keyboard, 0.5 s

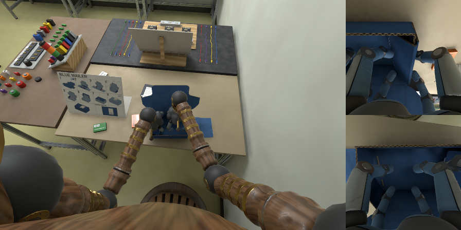R 29 959 480, -1 100 -2, -70 0 72, 75, tips 0 -47 179, 47 0 179, 0 47 179, -47 0 179. L -121 960 491, 0 94 34, -70 24 -67, 64, tips 0 42 179, 46 0 179, 0 -42 178, -43 0 178. Base. Camera 1019, 0 87 50, 100 0 0

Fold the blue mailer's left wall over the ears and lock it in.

R> f55 s1 L> r1 s1 x27 thumb 0 -11 -4 index -12 -1 -5 middle 0 14 -5 ring 14 -1 -5
